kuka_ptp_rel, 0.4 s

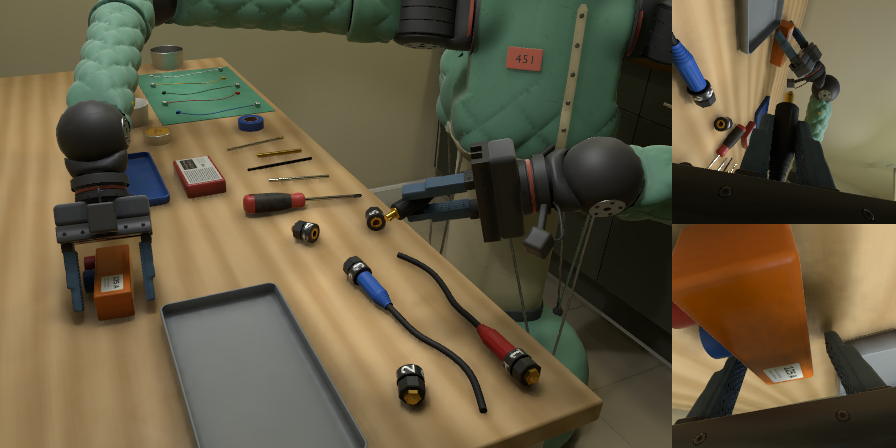R joints 112 75 -122 96 -80 44 -10, 825 -583 22, 51 25 -82, -44 90 0, 74. L joints 75 26 -75 102 -68 30 63, 740 -222 146, 0 -97 -25, 14 -25 96, 20. Torso joints 514. Camera 1427 -209 493, -86 -14 -48, -16 99 1

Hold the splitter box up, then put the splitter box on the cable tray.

R: PTP_REL {A1 -0.15, A2 -0.13, A3 0.03, A4 -0.15, A5 0.17, A6 -0.08, A7 -0.07}
R: GRIP(34.3)
L: GRIP(0.0)
